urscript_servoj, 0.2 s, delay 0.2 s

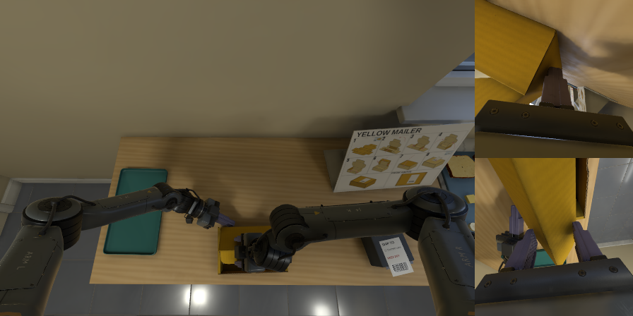R joints 50 31 -100 125 -58 -43 75, 197 -7 1018, -1 35 -94, -100 -2 0, 57. L joints 46 30 -109 72 -21 34 38, 291 27 887, -32 -81 -50, 94 -19 -29, 0. Torso joints 736. Base. Head 0 69. Camera 216 0 1764, 36 0 -93, 0 -100 0
servoj([0.8776, 0.5353, -1.7397, 2.1875, -1.0066, -0.7564, 1.3049]) # right
rq_move(99) # right
servoj([0.7989, 0.5154, -1.9002, 1.2525, -0.3707, 0.5975, 0.6592]) # left
rq_move(255) # left
set_torso([0.736])
set_base([0.000, 0.000, 0.0000])
set_head([0.0015, 1.2002])

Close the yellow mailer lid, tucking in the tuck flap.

servoj([0.8212, 0.5411, -2.0661, 2.1544, -0.3104, -1.0645, 0.7628]) # right
rq_move(105) # right
servoj([0.8005, 0.5183, -1.8999, 1.2584, -0.3723, 0.5953, 0.6604]) # left
rq_move(254) # left
set_base([0.000, 0.000, 0.0002])
set_head([0.0037, 1.2000])
